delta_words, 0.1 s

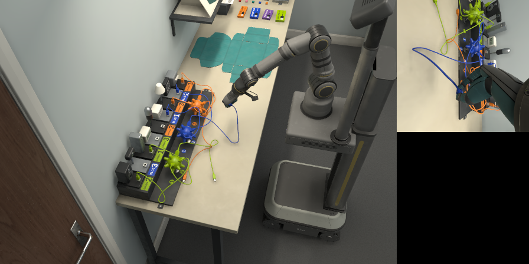R 62 1350 1285, 8 91 41, -92 23 -31, 1, tips 6 29 104, 14 48 106, 5 38 53. Base. Camera 1491, -5 77 64, 100 7 0

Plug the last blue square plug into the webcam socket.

R right 2 up 8 away 1 tipnear 4 ccw 8 tipright 1 close 1t503507498i500493498m500500500
